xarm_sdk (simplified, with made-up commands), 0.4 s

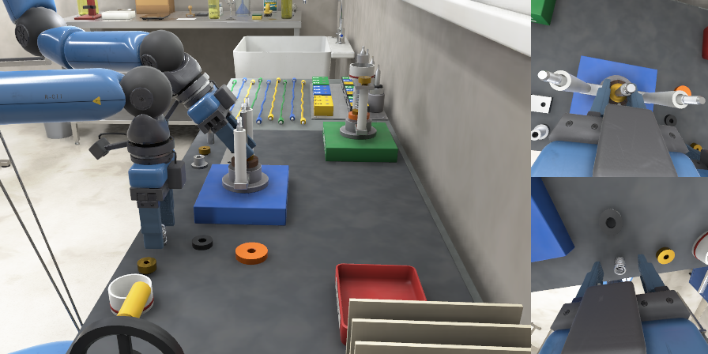R 487 -167 887, 0 0 -100, -1 -100 0, 64. L 611 3 965, 63 0 -78, -1 -100 0, 33. Base. Camera 705 -886 1288, -6 92 -39, 100 6 -1
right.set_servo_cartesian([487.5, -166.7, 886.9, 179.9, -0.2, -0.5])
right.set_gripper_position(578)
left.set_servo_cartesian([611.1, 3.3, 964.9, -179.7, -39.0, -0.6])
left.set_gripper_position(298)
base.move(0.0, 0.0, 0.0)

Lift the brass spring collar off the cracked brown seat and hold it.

right.set_servo_cartesian([487.8, -166.7, 890.6, 179.9, -0.2, -0.5])
left.set_servo_cartesian([611.6, 2.7, 1026.8, -179.8, -39.0, -0.6])
left.set_gripper_position(220)
base.move(-0.1, -0.1, 0.0)
